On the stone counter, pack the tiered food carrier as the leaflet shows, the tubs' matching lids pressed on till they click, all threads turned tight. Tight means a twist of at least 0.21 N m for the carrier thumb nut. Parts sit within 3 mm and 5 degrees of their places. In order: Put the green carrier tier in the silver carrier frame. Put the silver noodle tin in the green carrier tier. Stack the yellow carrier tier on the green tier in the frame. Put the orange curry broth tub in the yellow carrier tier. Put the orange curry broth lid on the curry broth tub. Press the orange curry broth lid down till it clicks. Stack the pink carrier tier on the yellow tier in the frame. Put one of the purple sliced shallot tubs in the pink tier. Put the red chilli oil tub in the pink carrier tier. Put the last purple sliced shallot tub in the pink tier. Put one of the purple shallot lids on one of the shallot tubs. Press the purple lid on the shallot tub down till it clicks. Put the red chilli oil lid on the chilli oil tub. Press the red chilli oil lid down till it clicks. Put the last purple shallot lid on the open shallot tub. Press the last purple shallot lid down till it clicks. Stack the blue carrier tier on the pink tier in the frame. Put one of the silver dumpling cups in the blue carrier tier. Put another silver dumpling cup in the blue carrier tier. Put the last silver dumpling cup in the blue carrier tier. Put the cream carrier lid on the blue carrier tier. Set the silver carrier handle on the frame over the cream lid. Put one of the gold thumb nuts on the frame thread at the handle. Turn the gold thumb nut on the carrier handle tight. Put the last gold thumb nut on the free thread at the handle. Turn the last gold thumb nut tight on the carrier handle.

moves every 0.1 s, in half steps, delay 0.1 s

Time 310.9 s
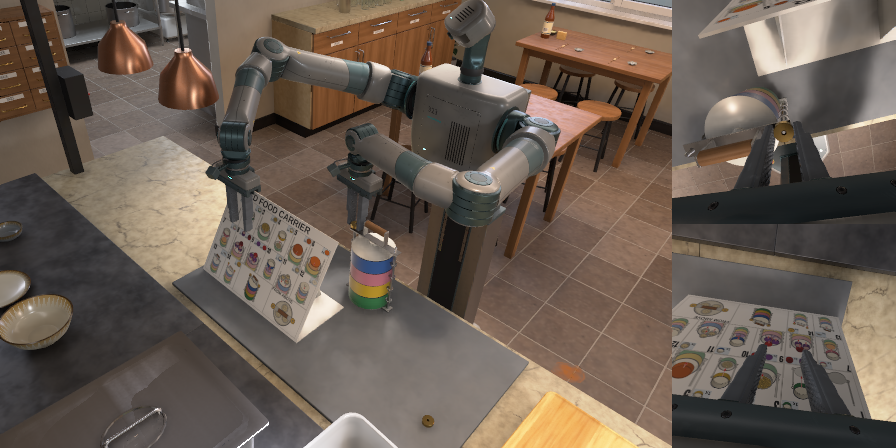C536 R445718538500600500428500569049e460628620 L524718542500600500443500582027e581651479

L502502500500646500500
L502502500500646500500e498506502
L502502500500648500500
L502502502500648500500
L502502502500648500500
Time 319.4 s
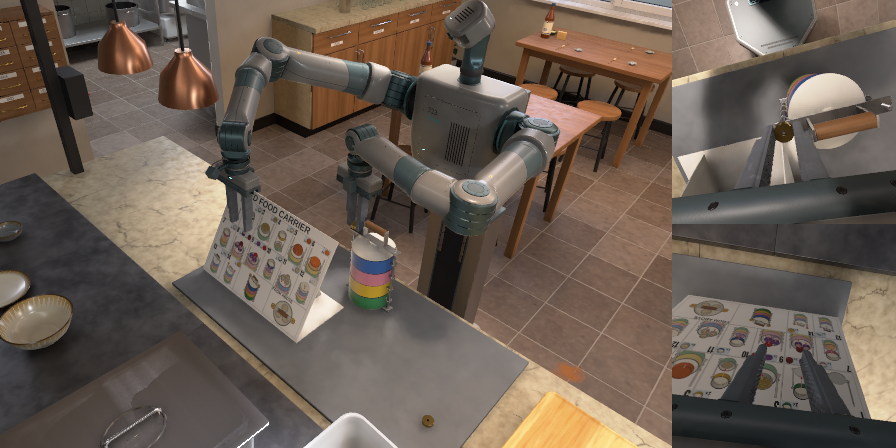C536 R445718538500600500428500569049e460628620 L524718542500600500557500418026e581656479

L504498503500646500500
L504498501500648500500
L504498501500642500500
L504498501500612500500
L504498501500568500510
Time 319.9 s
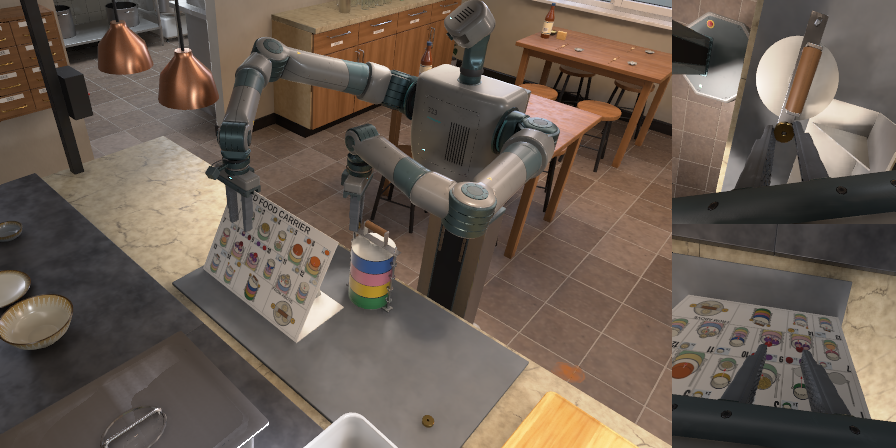C536 R445718538500600500428500569049e460628620 L524718542500600500459500409026e580658479

L504498501500494500507
L504498501500428500500e500496500
L504498501500380500500
L504498501500362500500
L504500501500356500500
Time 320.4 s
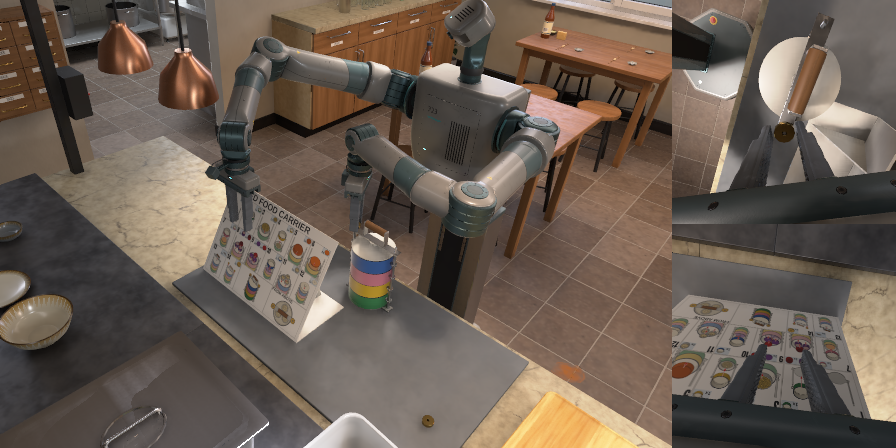C536 R445717538500600500428500569049e460628620 L524718542500600500482500402033e580658479

L502500500500354500500e502492498
L502498500500354500500
L502498500500354500500
L504498501500354502500
L504498501498354502500
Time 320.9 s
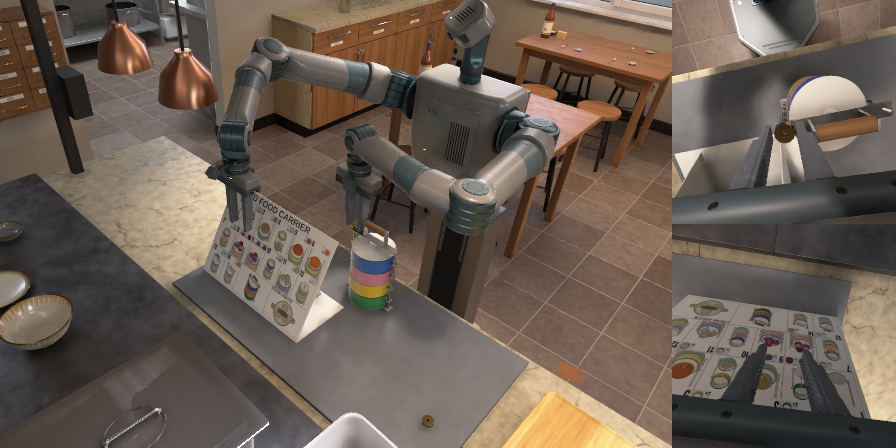C536 R445718538500600500428500569049e460628620 L524719542501600500575500434033e580656479

L504498499498354502500
L504498501500354500500
L502498500500354500500
L502498500500354500500
L502498500500354502500
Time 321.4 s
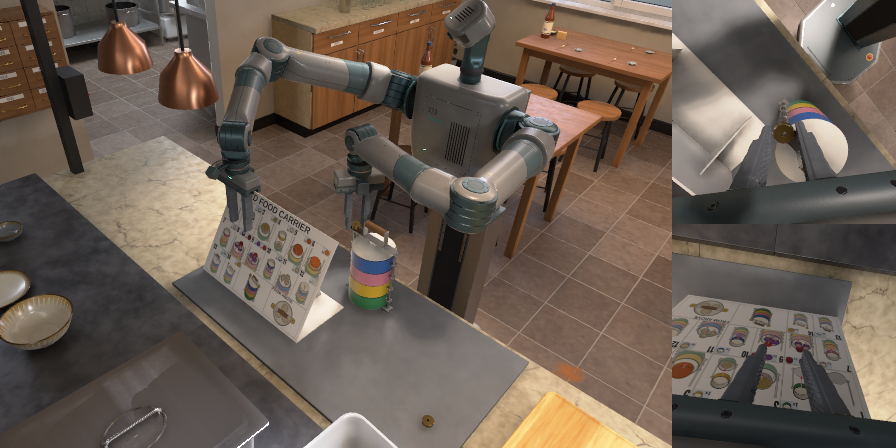C536 R445718538500600500428500569049e460628620 L524719542501600500595499531033e580655479

L504498501500354502500e505492497
L504498501500354502500
L504498501500354500500
L504498501500354500500
L504498501500354500500
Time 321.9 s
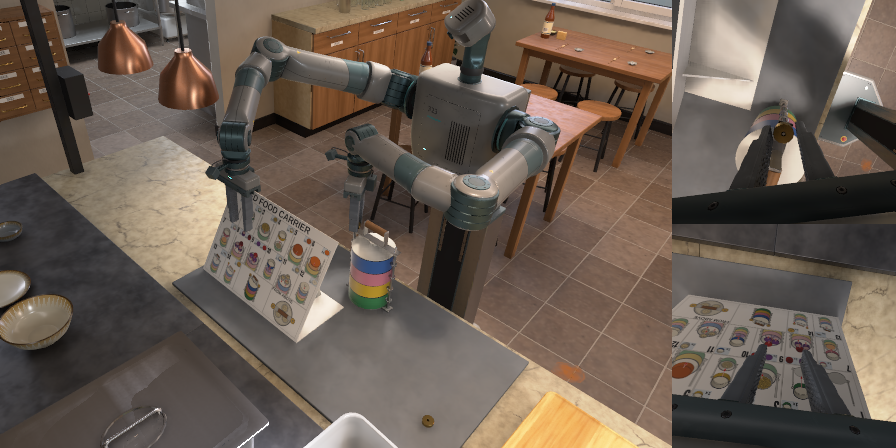C536 R445718538500600500428500569049e460628620 L524719542500600500521500598033e581653479

L504498501498354500500e500486502
L504498501498354500500
L502498500498354502500
L502498500500354502500
L504498499500354502500
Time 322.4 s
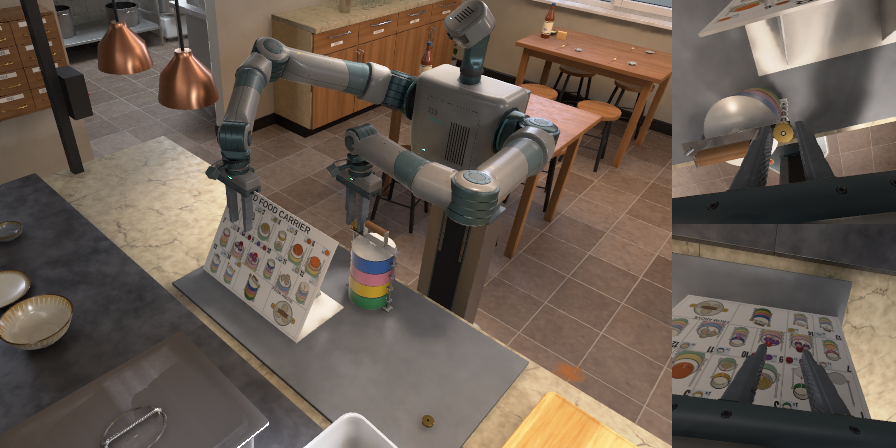C536 R445718538500600500428500569049e460628620 L524719542500600500427501568033e581650479

L504498499500360500500
L504498501500388500500
L502498500500424500500
L502498500500460500500
L504498501
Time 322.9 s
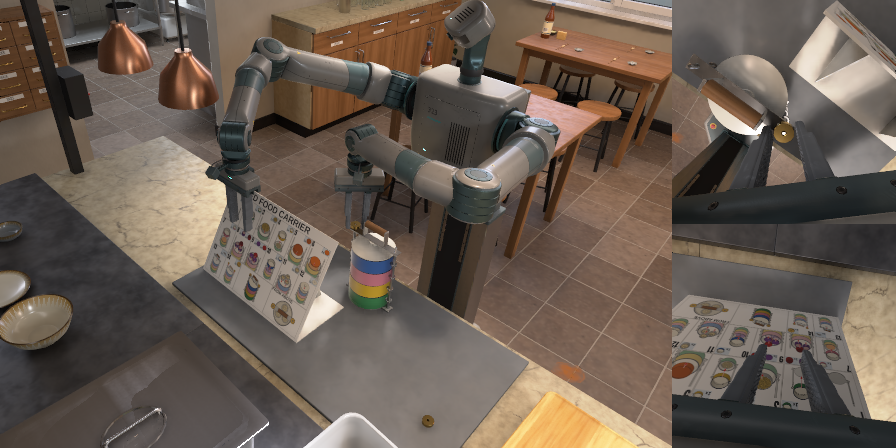C536 R445718538500600500428500569049e460628620 L524718542500600500400500493033e581649479

hold
L504498501500500500488
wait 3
L504498501500500500492
hold
hold
L504498501500546500500
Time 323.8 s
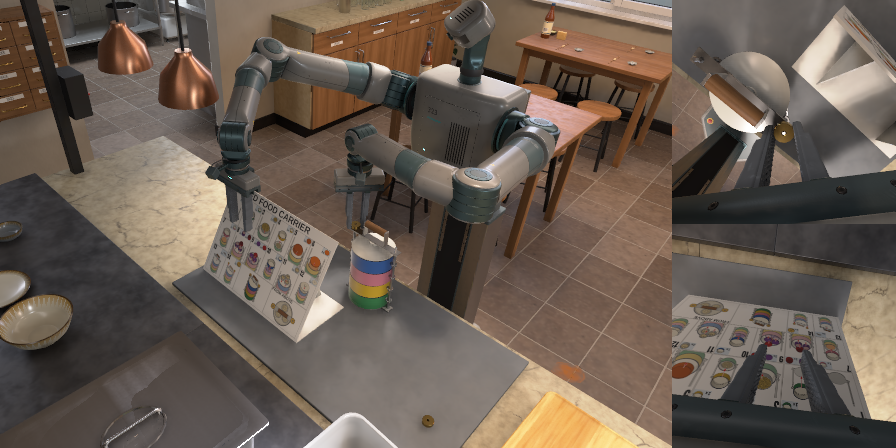C536 R445718538500600500428500569049e460628620 L524718542500600500401500489027e581649479

L504500501500592500500
L504500501500630500500
L504500501500642500500e500512498
L502500500500644500500
L502500500500646500500
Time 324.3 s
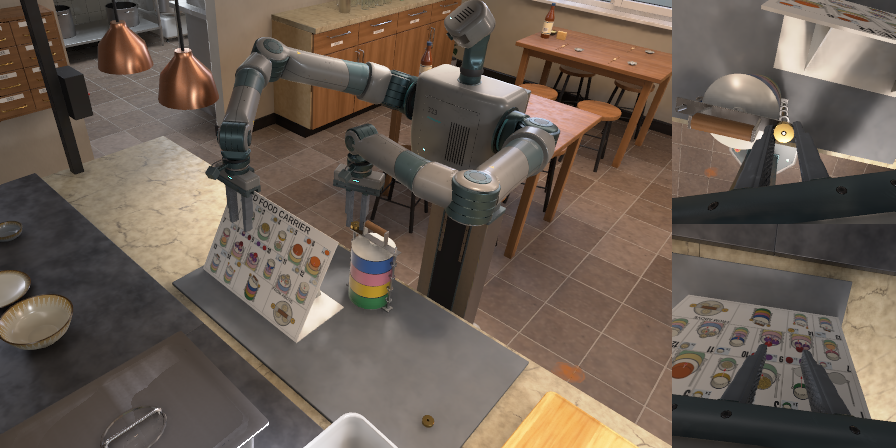C536 R445718538500600500428500569049e460628620 L524718542500600500412500547027e581650479

L502500500500646500500
L502500500500646500500
L502500500500646500500
L502498500502646500500
L502498500502646498500
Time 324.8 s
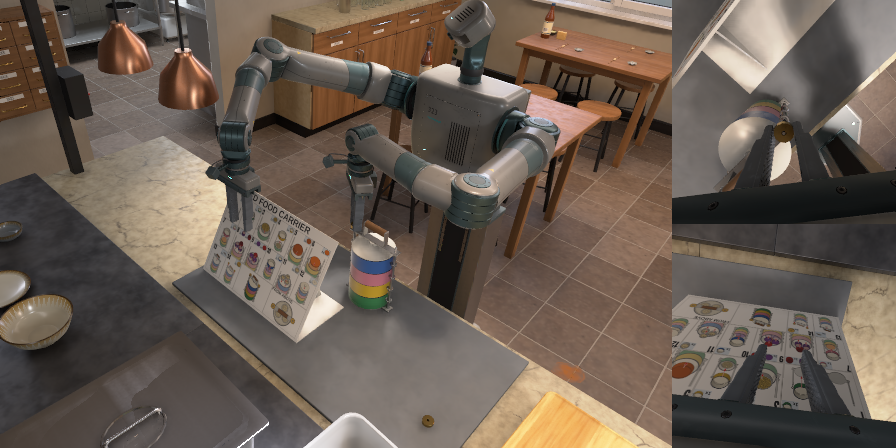C536 R445718538500600500428500569049e460628620 L524719542500600499495501600027e581652479

L502500500502646498500
L504500501500646500500e500504500
L504500501500646500504
L504500503500646500500
L504500503500646500500
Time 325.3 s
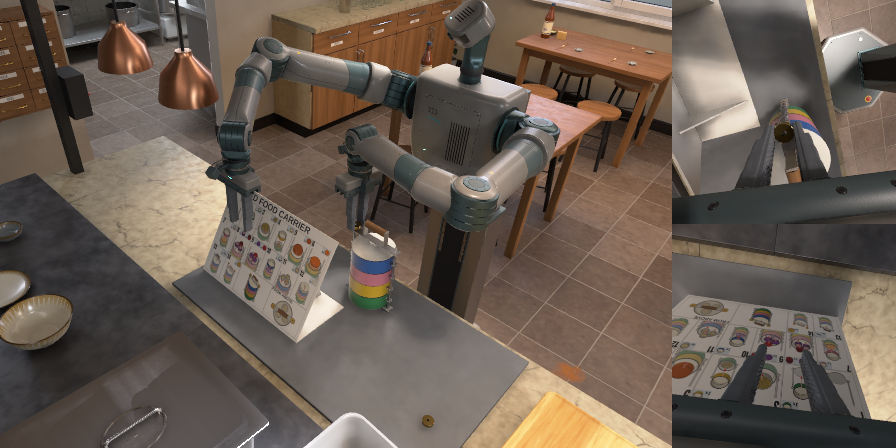C536 R445718538500600500428500569049e460628620 L524719542500600500583500555026e581654479

L504500503500646498500
L504500503500646498500
L504500501500646498500
L504500501500646498500
L504500501500646498500
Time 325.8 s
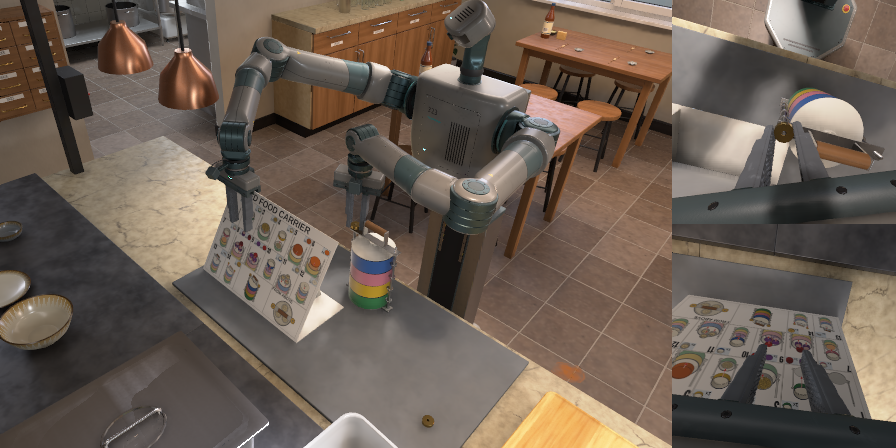C536 R445718538500600500428500569049e460628620 L524719542500600500590500456026e581656479

L504500501500646498500
L504500501500646498500
L504500501500646498500
L504500501500646498500
L504500501500642500500
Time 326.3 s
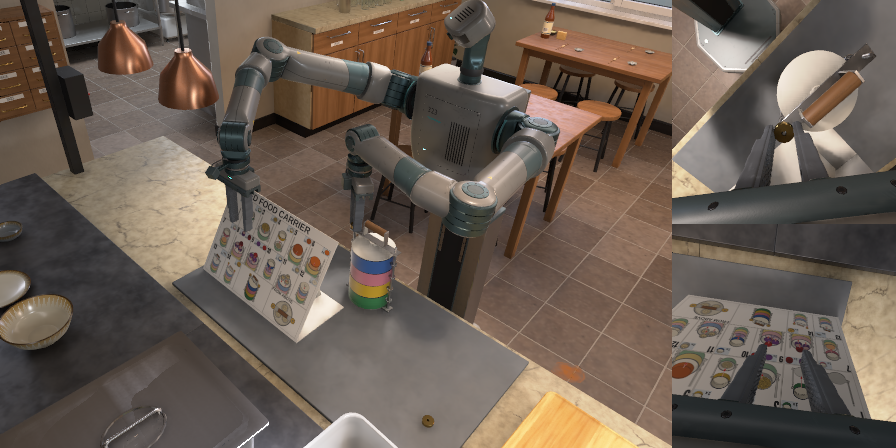C536 R445718538500600500428500569049e460628620 L524719542500600500508500400026e581658479

L504500501500612500500
L504500501500568500510
L504500501500494500507e502496498
L502498500500426500500
L502496500500380500500
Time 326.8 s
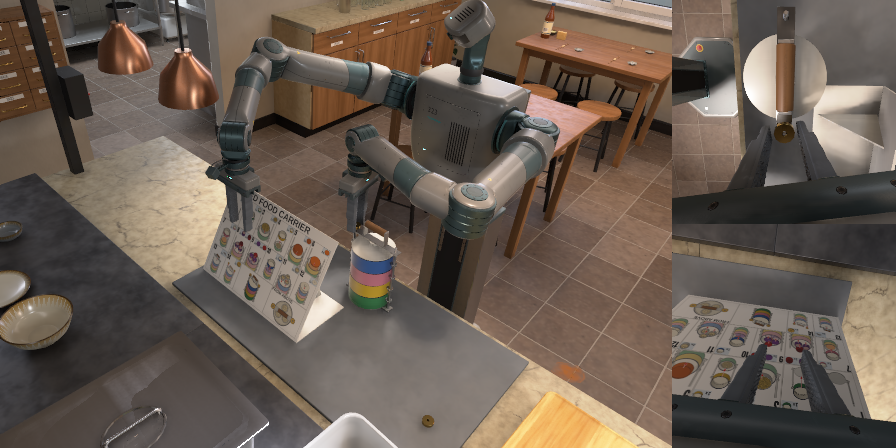C536 R445718538500600500428500569049e460628620 L524719542500600500445500417033e580659479

L502498500500360500500
L504498501500356500500
L504498501500354500500
L504498501500354502500
L504498501500354502500
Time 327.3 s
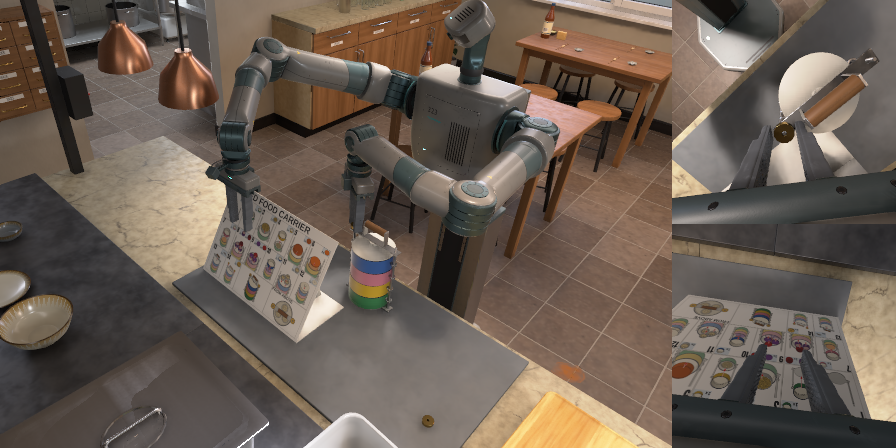C536 R445718538500600500428500569049e460628620 L524719542501600500533500406033e580657479

L504498501500354502500
L502498500500354500500e502490498
L502498500500354500500
L502498500500354500500
L504498501500354500500
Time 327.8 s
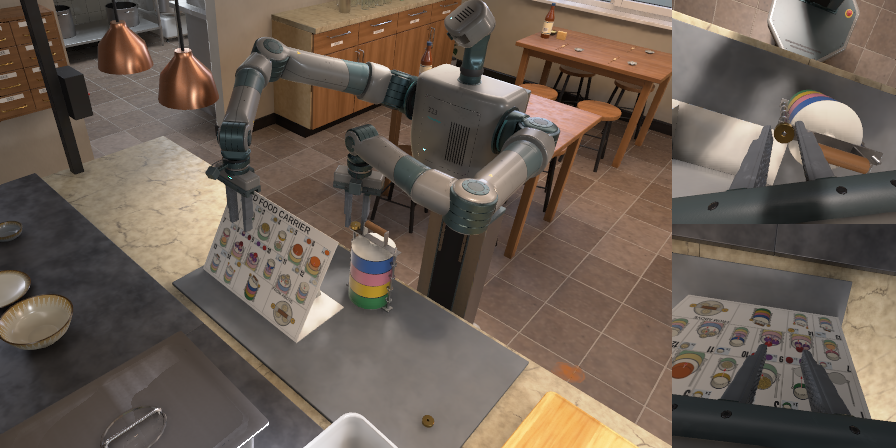C536 R445718538500600500428500569049e460628620 L524719542500600500598500481033e581655479

L504498501500354500500
L504498501500354500500
L504498501500354502500
L504498501498354502500
L504498501498354500500
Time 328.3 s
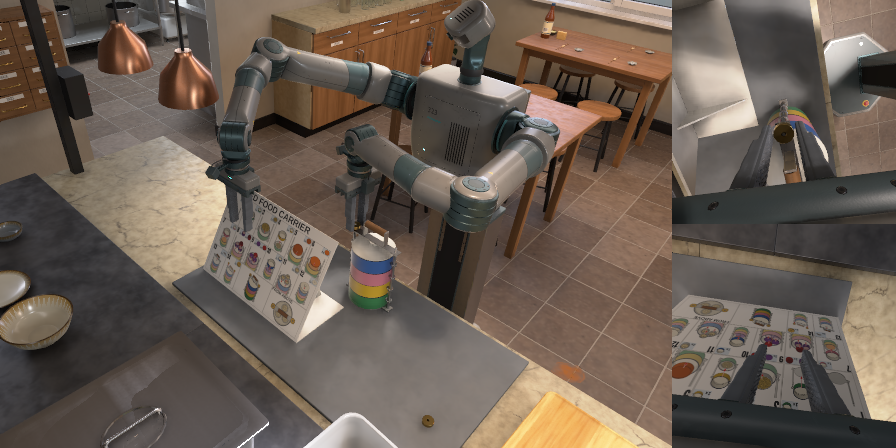C536 R445718538500600500428500569049e460628620 L524719542501600500567500575033e581654479

L502498500500354500500
L502498500500354500500
L502498498500354502500e502486500
L504498499498354500500
L504498501498354500500
